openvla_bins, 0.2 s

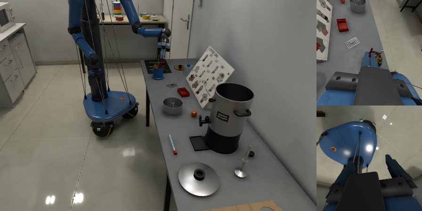R -541 -200 1847, -14 75 64, -65 42 -64, 94. L 31 -358 1614, -14 95 -28, -99 -12 9, 5. Base. Camera 1520, 3 -83 -56

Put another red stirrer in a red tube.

128 128 128 128 128 128 255 128 128 129 130 128 128 54 128 128 128
